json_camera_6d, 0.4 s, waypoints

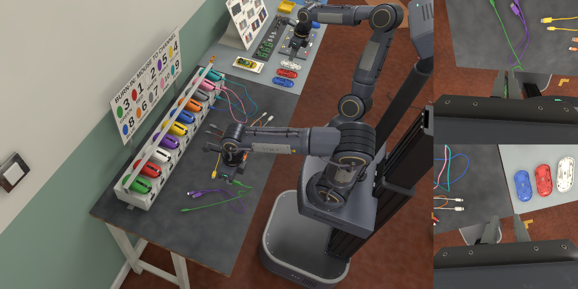R 360 -417 1534, -9 57 82, 54 -66 52, 26. L 44 118 1098, -3 61 79, 40 -72 57, 3. Base. Camera 1187, 2 -61 -79
{"right": {"position": [0.360, -0.417, 1.534], "rotation": [-0.835, -0.490, 0.249, 0.542, -0.659, 0.521], "gripper": 0.026}, "left": {"position": [0.044, 0.118, 1.098], "rotation": [-0.918, -0.328, 0.224, 0.396, -0.717, 0.573], "gripper": 0.003}, "base": [0.000, 0.000, 0.000]}

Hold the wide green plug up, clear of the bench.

{"right": {"position": [0.360, -0.418, 1.534], "rotation": [-0.835, -0.491, 0.249, 0.542, -0.658, 0.523], "gripper": 0.026}, "left": {"position": [0.045, 0.118, 1.098], "rotation": [-0.918, -0.328, 0.224, 0.396, -0.716, 0.575], "gripper": 0.000}, "base": [0.020, 0.055, 0.000]}
